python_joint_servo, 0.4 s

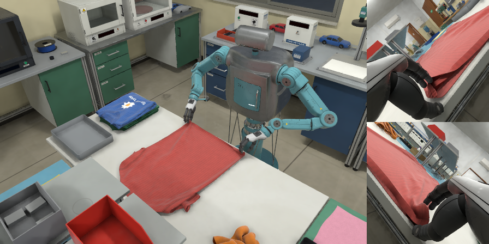R joints -3 52 -18 133 7 -39 39, 448 -221 28, 42 15 -90, 84 30 44, 45, tips 15 16 124, 21 77 125, 4 77 125. L joints 2 56 -25 134 2 -40 47, 447 215 27, 41 -15 -90, -84 31 -44, 45, tips 15 -17 124, 22 -77 125, 4 -77 125. Torso joints 250. Base. Camera 1574 887 1204, -56 -57 -60, -69 72 -4
right.servo_j([-0.050, 0.909, -0.312, 2.329, 0.128, -0.675, 0.679])
right.gripper.move(0.045)
right.move_thumb(0.015, 0.016, 0.124)
right.move_index(0.021, 0.077, 0.125)
right.move_middle(0.004, 0.077, 0.125)
left.servo_j([0.030, 0.982, -0.434, 2.334, 0.038, -0.691, 0.827])
left.gripper.move(0.045)
left.move_thumb(0.015, -0.017, 0.124)
left.move_index(0.022, -0.077, 0.125)
left.move_middle(0.004, -0.077, 0.125)
torso.move(0.250)
base.move(0.000, 0.000, 0.000)

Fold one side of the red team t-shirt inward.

right.servo_j([0.026, 1.022, -0.305, 2.404, 0.260, -0.799, 0.726])
left.servo_j([0.092, 1.072, -0.410, 2.411, 0.175, -0.800, 0.841])
left.move_index(0.022, -0.076, 0.126)
left.move_middle(0.004, -0.078, 0.125)
